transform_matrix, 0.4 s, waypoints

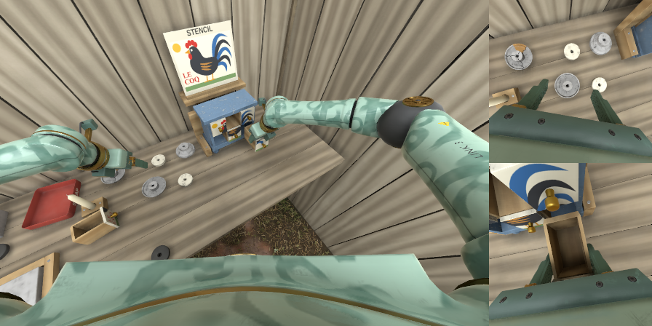R 589 -67 945, 36 21 -91, 50 -87 0, 57. L 409 362 1016, 42 1 -91, 1 -100 -1, 82. Base. Camera 110 -1 1453, 56 -1 -83, -2 -100 0
right matrix: 0.785 0.502 0.363 0.589 0.455 -0.865 0.211 -0.067 0.420 -0.001 -0.908 0.945; gripper: 0.057
left matrix: 0.908 0.011 0.420 0.409 0.007 -1.000 0.012 0.362 0.420 -0.008 -0.908 1.016; gripper: 0.082
base: 0.000 0.000 0.000

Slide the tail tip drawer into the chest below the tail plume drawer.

right matrix: 0.783 0.503 0.367 0.593 0.456 -0.865 0.211 -0.063 0.423 0.002 -0.906 0.939; gripper: 0.050
left matrix: 0.907 0.011 0.420 0.409 0.007 -1.000 0.011 0.362 0.420 -0.008 -0.907 1.016
